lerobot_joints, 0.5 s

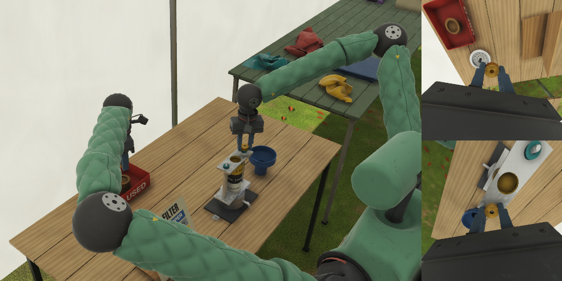R joints 140 36 -131 118 -57 68 98, 643 -135 233, -1 0 -100, 59 81 -1, 27. L joints 130 41 -125 94 -62 83 115, 815 269 278, 0 1 -100, -96 29 0, 28. Torso joints 453. Base. Camera -121 862 1169, 55 -59 -59, -71 -70 4
{"right_j1.pos": 139.5, "right_j2.pos": 35.9, "right_j3.pos": -130.7, "right_j4.pos": 118.5, "right_j5.pos": -57.4, "right_j6.pos": 68.4, "right_j7.pos": 97.9, "right_grip.pos": 25, "left_j1.pos": 129.6, "left_j2.pos": 41.1, "left_j3.pos": -124.6, "left_j4.pos": 94.0, "left_j5.pos": -62.2, "left_j6.pos": 82.8, "left_j7.pos": 115.0, "left_grip.pos": 25, "t1.pos": 453.2, "forward.pos": 0.0, "left.pos": 0.0, "turn_left.pos": 0.0}

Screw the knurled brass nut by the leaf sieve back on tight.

{"right_j1.pos": 135.5, "right_j2.pos": 38.5, "right_j3.pos": -125.4, "right_j4.pos": 118.6, "right_j5.pos": -60.8, "right_j6.pos": 72.0, "right_j7.pos": 129.5, "right_grip.pos": 0, "left_j1.pos": 129.6, "left_j2.pos": 41.2, "left_j3.pos": -124.6, "left_j4.pos": 94.1, "left_j5.pos": -62.2, "left_j6.pos": 82.8, "left_j7.pos": 115.1, "left_grip.pos": 0, "t1.pos": 453.2, "forward.pos": 0.0, "left.pos": 0.0, "turn_left.pos": 0.0}
